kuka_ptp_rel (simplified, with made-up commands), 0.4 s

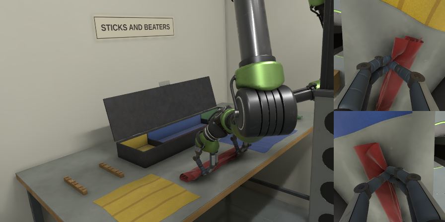R joints -44 -31 110 -47 -54 -105, 303 -118 836, 16 1 -99, -97 17 -16, 0, tips 0 -7 146, 12 2 147, -12 3 147. L joints -44 -32 109 -48 -53 -105, 303 119 835, 16 -1 -99, 97 17 16, 0, tips 0 6 145, 12 -4 147, -12 -3 146. Torso joints 750. Base. Camera -289 822 1295, 72 -65 -24, -68 -73 -8

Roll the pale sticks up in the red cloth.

R: PTP_REL {A1 -2.73, A2 -0.81, A3 0.08, A4 -1.87, A5 -1.77, A6 3.34}
L: PTP_REL {A1 -2.68, A2 -0.80, A3 -0.05, A4 -1.76, A5 -1.42, A6 3.54}
L: GRIP(0.5)
